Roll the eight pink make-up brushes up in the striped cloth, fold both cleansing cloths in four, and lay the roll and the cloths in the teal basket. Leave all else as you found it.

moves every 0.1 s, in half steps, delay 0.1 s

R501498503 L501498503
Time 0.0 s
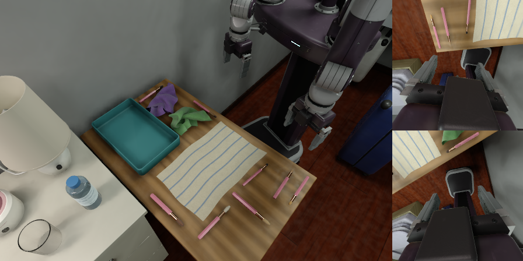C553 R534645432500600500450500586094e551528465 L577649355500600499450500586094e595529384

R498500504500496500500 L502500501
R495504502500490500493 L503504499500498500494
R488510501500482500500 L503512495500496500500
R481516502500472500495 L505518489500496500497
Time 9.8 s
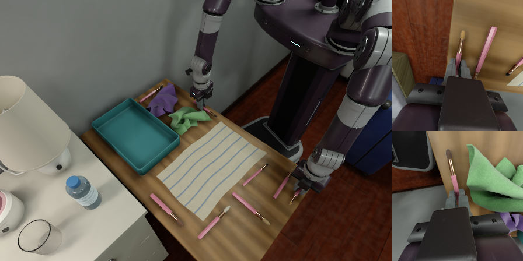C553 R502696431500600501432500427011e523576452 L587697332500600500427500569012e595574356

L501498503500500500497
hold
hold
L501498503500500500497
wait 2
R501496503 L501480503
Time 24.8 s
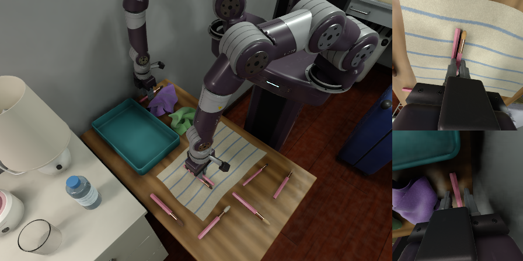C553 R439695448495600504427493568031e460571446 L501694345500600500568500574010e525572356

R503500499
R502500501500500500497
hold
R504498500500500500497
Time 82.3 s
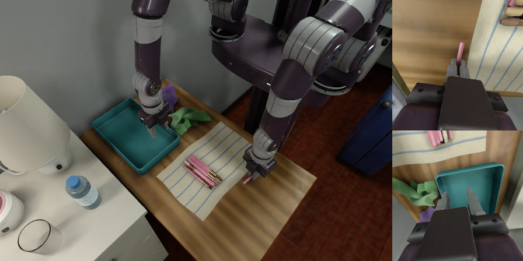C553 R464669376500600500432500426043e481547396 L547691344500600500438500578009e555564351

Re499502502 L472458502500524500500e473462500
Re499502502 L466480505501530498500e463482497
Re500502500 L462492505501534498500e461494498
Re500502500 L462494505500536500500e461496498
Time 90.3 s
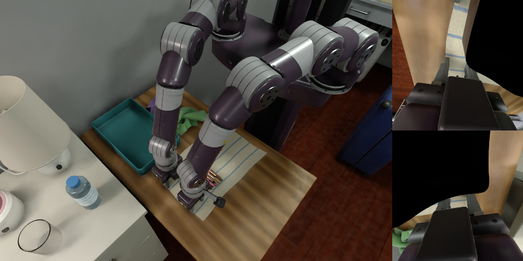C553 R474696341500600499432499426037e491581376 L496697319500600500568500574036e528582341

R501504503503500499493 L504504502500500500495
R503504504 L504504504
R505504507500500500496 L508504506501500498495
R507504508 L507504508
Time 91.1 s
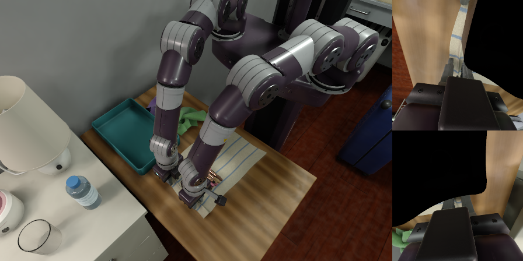C553 R475696342500600499432499426017e492580376 L497697320500600499568500574016e528581342

R507504508501500498494 L510504507501500498496
R507504508501500498500 L509504509
R506504510502500501496 L509504509501500498496
R508502511 L511504510
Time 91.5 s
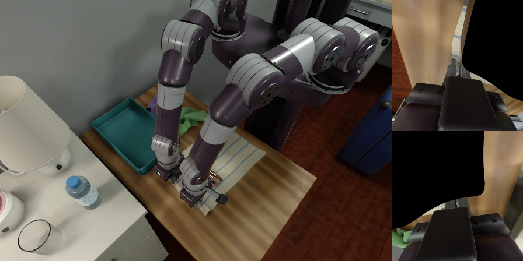C553 R476696343500600499432499427006e492580376 L498697321500600499568500574007e528580342

R510504512501500498497 L511504510500500500497
L509504509
R505506507
hold
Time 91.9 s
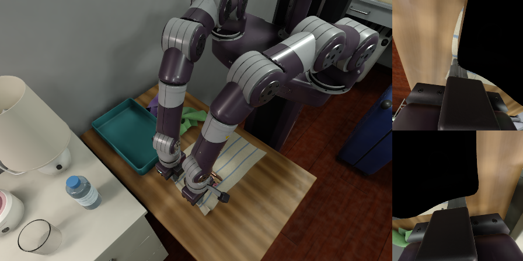C553 R477695343500600499432499427002e492579376 L499697322499600499568501574002e529579342

R504506506503500499497 L505504503501500498497
R504504506502500501504
hold
L505504503501500498504
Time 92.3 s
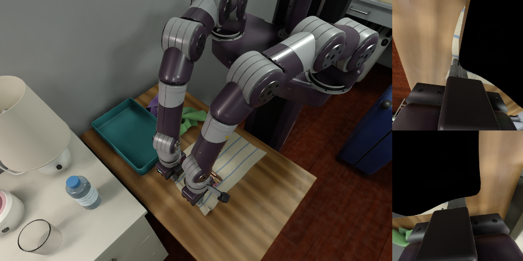C553 R477695343500600499432499427002e492578376 L499697322500600499568501574002e529579342

hold
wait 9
R504500506 L504498504
R505492507503500499500 L506490505
R506480510 L506478505
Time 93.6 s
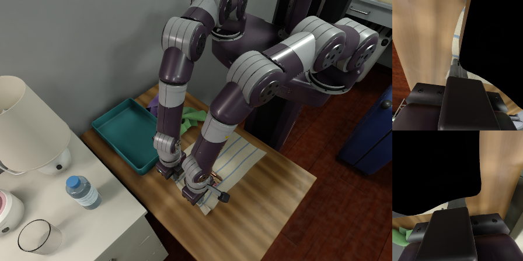C553 R477695344500600500432500427002e492578376 L499696323500600499568500574002e529578342

R506468510 L510468507
R508466511499500502500 L512464511499502502500
R512468513496500503500e505484503 L513466513498502504500e501460503
R512470515496500504500 L513470513496500504500
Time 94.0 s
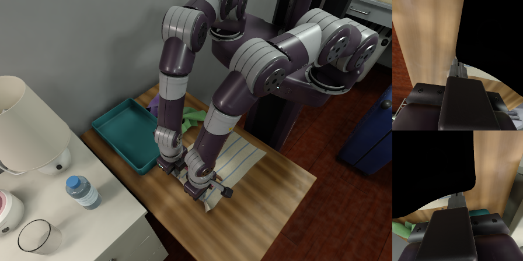C553 R479688346499600499432499427002e494570378 L501689325498600499568502573002e530570343

R513470518494500508500 L515472514493500505500
R517476520491500509500 L518476518490500506500
R518480522491500509500 L521480520489500508500
R520484523490500511500 L522484518489500508500
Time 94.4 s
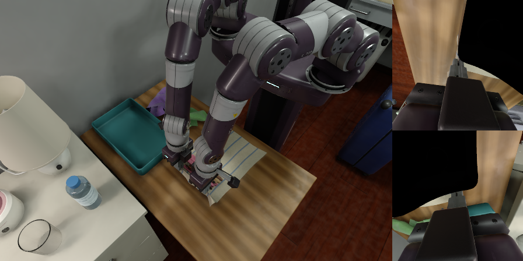C553 R482683350493599492432490427002e497562380 L504684328493599492568510573002e531562346

R520486523490500511500 L521488520489500508500
R521490524490500511500 L522490522487498509500
R521494526490500511500 L524494523486498511500
R521498526487500512500 L526498524487500512500
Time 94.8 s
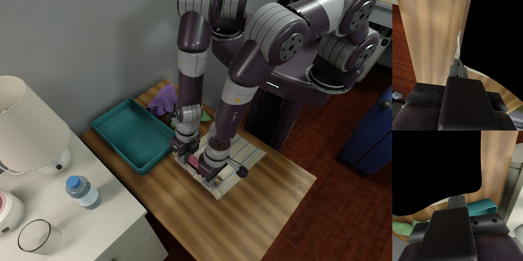C553 R487681355485597483434477428002e504561389 L509682334484597483566523572002e541562355

R521504526487500512500e540526572 L524504523487500512500e538514526
R516506522490500511500 L519506516488500510500
R510506516493500510500 L517506515488500510500
R508504515494502508500 L514502512487500507500
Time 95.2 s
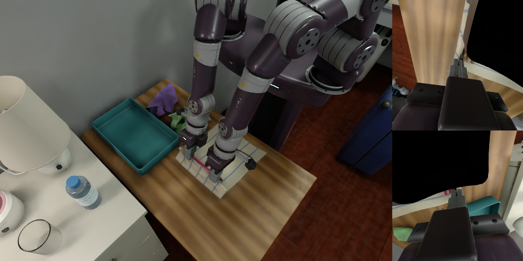C553 R490682358479595476436468430002e512566403 L512684337479595478565531570002e549565362

R512504517494502508500e517510524 L515502510490498506500
R512506517493500510500e511502501 L514506512489498508500e521512520
R509510518493500510500e510502494 L512510511489500508500e504510513
R510512516491500509500e512504495 L512512513491500509500e497508510
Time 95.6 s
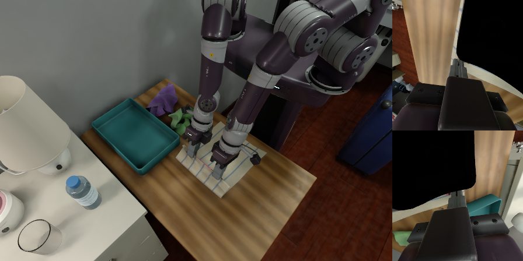C553 R493684361473592471438461432002e515568405 L515685340474592471563539567002e554567367

R513516518491500509500e513510496 L515514514490500511500e495512511
R515516519490500511500e514512489 L517516515488500510500e490514511
R512512517491500509500e513512493 L513512513489500508500e491516509
R508506511493500505500e507508495 L509508509493500505500e492510507
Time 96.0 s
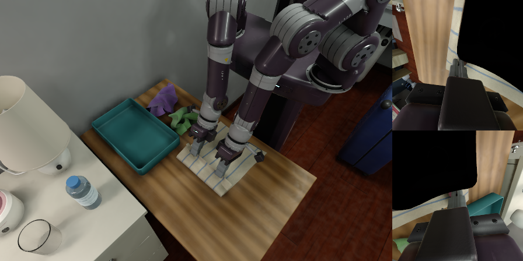C553 R496687364467588464441452436002e518570404 L518688343467587465560548564002e553570369

Re505504498 L507504504
hold
R499500502
hold
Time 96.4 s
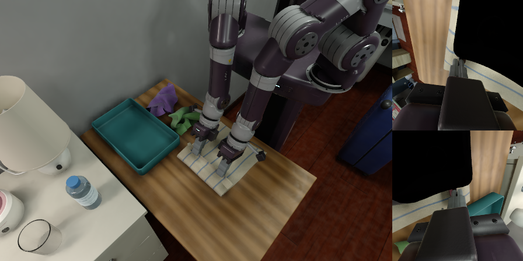C553 R496687364467587464441451436002e518571404 L518689343466587464559549564002e553571370

hold
hold
hold
hold
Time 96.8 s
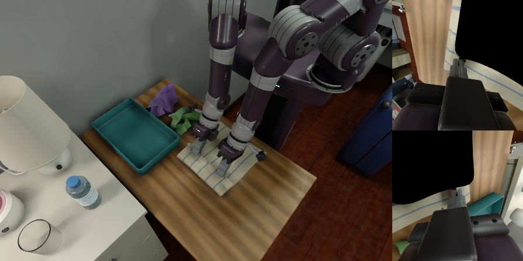C553 R496688364467587464441451436002e518571404 L518689343466587464559549564002e553571370

R500498504499502502500 L504498502497498501500
R504498506498502504500 L506498505496498503500
R507500508496500507500 L510498507494500504500
R508500511494500508500 L511498510494500504500
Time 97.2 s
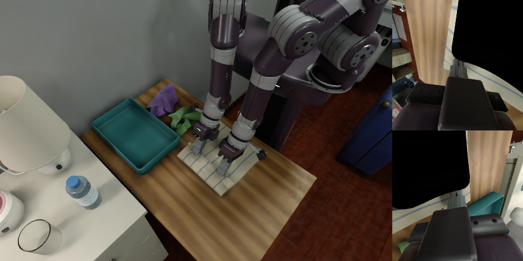C553 R497688365465586462442449437002e520571404 L519689344465586462558551563002e552571371

R508502511495500506500 L512502511493498505500
R508504511496502504500 L512504511493498505500
R510506512496500504500 L512506511
R508508511e509510487 L511508510496500503500e486510506
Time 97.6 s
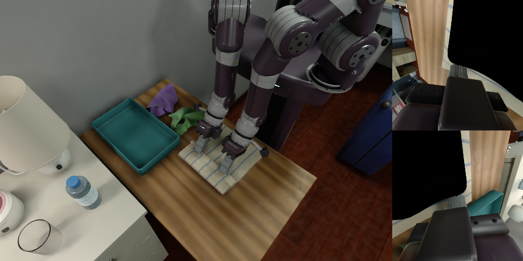C553 R499689367462583459443444439002e522573403 L521690347462583459556556561002e551573373

R507506508498500504500e508508484 L509508509
R504504506 L506504505497500501500
hold
L502500501
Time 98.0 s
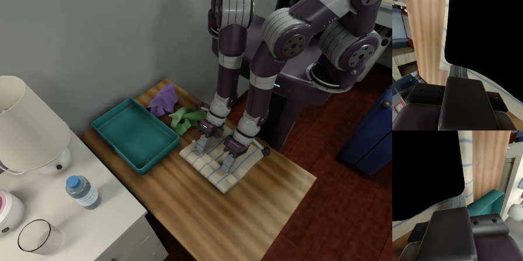C553 R500690368461582458444443440002e523574401 L523691348462582458556557560002e549574374

hold
hold
hold
R504500506500500500511 L504498504499500502511
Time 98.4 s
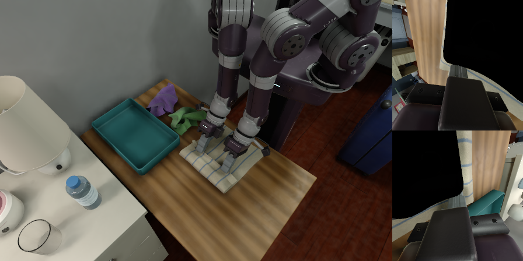C553 R500690368461582458444443440002e523574401 L522691348462582458556557560002e549575374

R508498511500500500524 L509498509499500502524e495500506
R511496510 L508498511e488498505
R509498509 L508498511
R505500507
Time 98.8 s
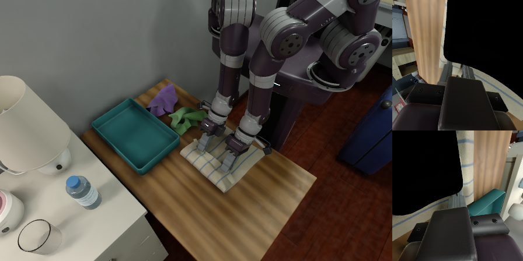C553 R501690370461582458444443440008e525574402 L524691350461582457555558560026e548575375

hold
hold
hold
hold
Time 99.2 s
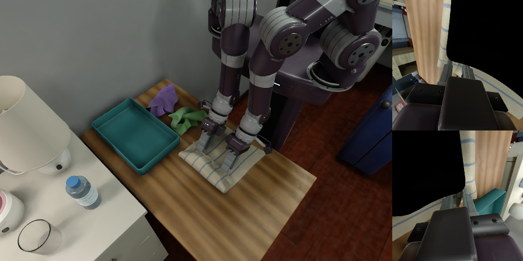C553 R502690371461582458444443440026e525574402 L524691350461582457555558560026e548575376

hold
R506488501501500498510 L502488505504502497510
R508476502504500496529 L502478510507502495530
R504470497513500488500 L497474505513500487500
R496470491521500481517 L491474496522500479516
